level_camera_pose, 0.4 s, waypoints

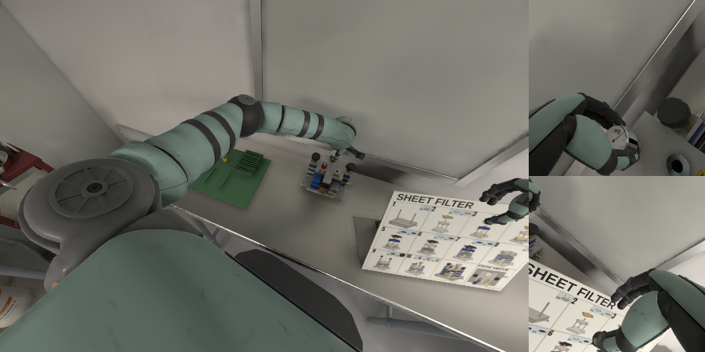R 465 338 161, 0 100 0, 53 0 85, 43, tips 12 12 104, 18 67 105, 3 67 106. L 282 510 473, 0 100 1, -55 0 -84, 31, tips 15 -19 104, 19 -60 105, 3 -65 105. Base. Head 33 54. Camera 673, 0 81 59, 100 1 0
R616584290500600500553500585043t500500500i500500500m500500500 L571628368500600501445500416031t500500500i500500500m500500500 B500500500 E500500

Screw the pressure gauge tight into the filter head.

R616584290501600500553500585043m500501500 L569627369500600501444500417030t500501500i499499500m500499500
